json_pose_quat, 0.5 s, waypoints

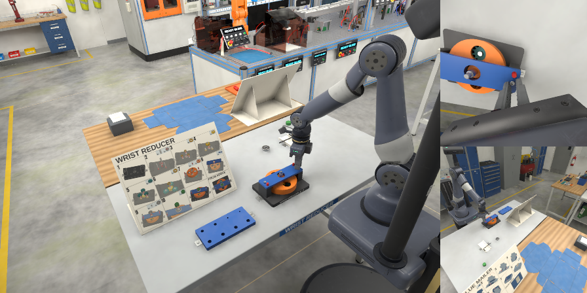R 387 105 84, 0 0 -100, 52 -85 0, 14. Base. Camera -298 797 834, 74 -37 -56, -49 -87 -8
{"arm": {"position": [0.387, 0.105, 0.084], "rotation": [0.002, 0.963, 0.270, 0.000], "gripper": 0.014}, "base": [0.000, 0.000, 0.000]}

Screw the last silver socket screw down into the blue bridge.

{"arm": {"position": [0.389, 0.103, 0.084], "rotation": [0.003, 0.874, 0.486, -0.003]}}
